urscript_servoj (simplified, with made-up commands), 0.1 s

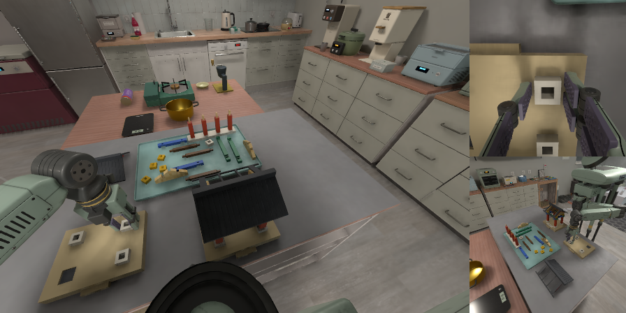R joints -100 101 83 127 78 89 -28, 537 218 844, 1 0 -100, 0 -100 0, 40. Torso joints 597. Base. Camera 234 -25 1330, 68 -21 -70, -30 -95 0
servoj([-1.7458, 1.7562, 1.4451, 2.2166, 1.3541, 1.5483, -0.4856])
rq_move(169)
set_torso([0.597])
set_base([0.000, 0.000, 0.0000])

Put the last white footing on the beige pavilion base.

servoj([-1.7457, 1.7643, 1.4294, 2.2120, 1.3389, 1.5559, -0.4842])
set_base([0.000, 0.000, 0.0001])
